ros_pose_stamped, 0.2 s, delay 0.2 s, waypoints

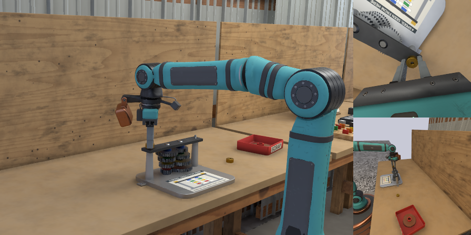R 586 21 139, 0 0 -100, -68 73 0, 28. Camera -458 1051 525, 66 -73 -20, -74 -67 3
pose: {position: {x: 0.5859, y: 0.0207, z: 0.1388}, orientation: {x: 0.367, y: -0.930, z: 0.001, w: 0.002}}
gripper: {position: 0.0283}

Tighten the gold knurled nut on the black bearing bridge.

pose: {position: {x: 0.5864, y: 0.0208, z: 0.1391}, orientation: {x: 0.088, y: -0.996, z: 0.000, w: 0.003}}
gripper: {position: 0.0003}
